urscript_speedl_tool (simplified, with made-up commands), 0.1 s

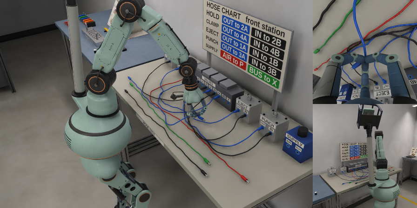R 128 918 1243, 13 99 -9, 59 -1 81, 0, tips 0 -8 134, 8 4 133, -6 4 134. Base. Camera 1004, -4 56 83, 100 7 0

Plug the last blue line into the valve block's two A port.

speedl(in_tool([0.083, 0.139, -0.040, -0.09, -0.02, -0.69]), a=5)
rq_move(206)
set_thumb([0.000, 0.000, 0.000])
set_index([0.000, 0.000, 0.000])
set_middle([0.000, 0.000, 0.000])
set_base([0.000, 0.000, 0.00])
